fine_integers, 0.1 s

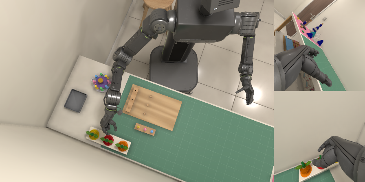R 619 -442 194, 62 37 -70, 53 -85 2, 18, tips 12 18 105, 12 60 105, 6 36 62, -8 34 55, -18 33 50. L 382 333 77, 77 -64 10, -64 -76 8, 81, tips 13 10 103, 18 -89 104, 3 -89 105, -11 -90 102, -24 -88 86. Base. Camera 647 -285 1384, -21 -2 -98, -4 100 -2
61935,-44205,19408,-26170,-7649,-11174,1757,1244,1812,10455,1244,6030,10535,556,3628,6220,-802,3379,5499,-1790,3276,5013,38182,33299,7726,17109,-5452,18476,8060,1263,1029,10332,1775,-8900,10427,333,-8949,10526,-1057,-9013,10209,-2364,-8788,8574,0,0,0

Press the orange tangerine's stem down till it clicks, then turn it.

done
